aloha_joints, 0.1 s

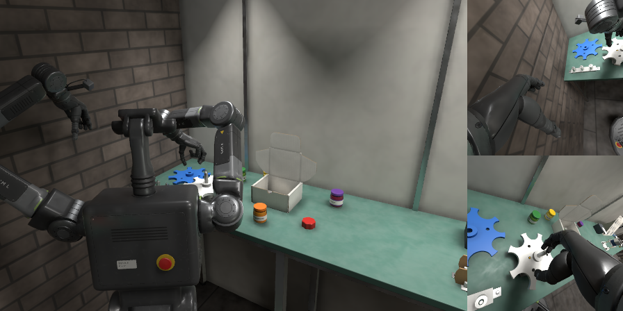R joints 141 6 -119 81 -71 105 -48, 511 -89 168, 1 -1 -100, 28 -96 1, 47, tips 15 15 125, 24 78 126, 6 78 126, -10 41 63, -21 39 57. L joints 20 133 43 105 129 -88 40, 317 258 375, 0 0 -100, -100 0 0, 96, tips 15 12 123, 21 -106 124, 4 -106 125, -13 -107 122, -28 -104 102. Torso joints 196. Base. Camera -767 -219 687, 93 -3 -36, -5 -100 -3
[0.343, 2.328, 0.750, 1.826, 2.256, -1.541, 0.692, 1.00, 0.015, 0.012, 0.123, 0.021, -0.106, 0.124, 0.004, -0.106, 0.125, -0.013, -0.107, 0.122, -0.028, -0.104, 0.102, 2.463, 0.110, -2.080, 1.416, -1.245, 1.832, -0.844, 0.49, 0.015, 0.015, 0.125, 0.024, 0.078, 0.126, 0.006, 0.078, 0.126, -0.010, 0.041, 0.063, -0.021, 0.039, 0.057, 0.196, 0.000, 0.000, 0.000]

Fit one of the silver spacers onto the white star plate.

[0.342, 2.329, 0.750, 1.826, 2.256, -1.540, 0.692, 1.00, 0.015, 0.012, 0.123, 0.021, -0.106, 0.124, 0.004, -0.106, 0.125, -0.013, -0.107, 0.122, -0.028, -0.104, 0.102, 2.429, 0.079, -2.039, 1.444, -1.326, 1.735, -0.952, 0.49, 0.015, 0.015, 0.125, 0.024, 0.078, 0.126, 0.006, 0.078, 0.126, -0.010, 0.041, 0.065, -0.022, 0.039, 0.059, 0.196, 0.000, 0.000, 0.000]
